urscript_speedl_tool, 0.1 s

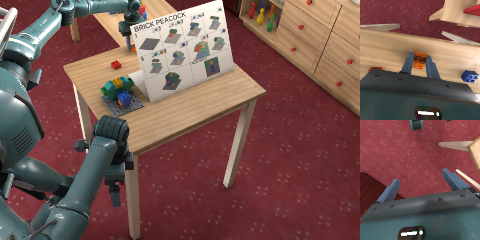R -114 865 564, 0 100 0, -6 0 100, 110. L -149 1054 1415, 0 100 0, 88 1 47, 31. Base. Camera 1077, 4 74 68, 100 -6 0

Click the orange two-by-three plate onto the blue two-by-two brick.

speedl(in_tool([0.000, 0.000, 0.000, 0.00, 0.00, 0.00]), a=5) # right
rq_move(0) # right
speedl(in_tool([-0.052, -0.079, -0.153, 0.00, 0.00, -0.04]), a=5) # left
rq_move(254) # left
set_base([0.000, 0.000, 0.00])
